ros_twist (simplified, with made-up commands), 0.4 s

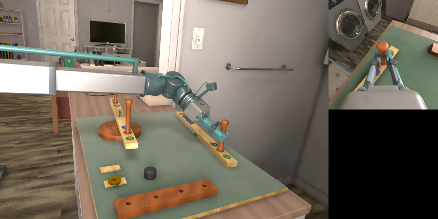R 1057 -184 80, 45 -72 -52, -85 -53 0, 12. Camera 623 -686 353, 40 86 -31, 91 -40 7

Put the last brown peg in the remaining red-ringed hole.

twist: {linear: {x: -0.005, y: 0.002, z: 0.035}, angular: {x: 0.00, y: 0.00, z: 0.00}}
gripper: {position: 0.000}
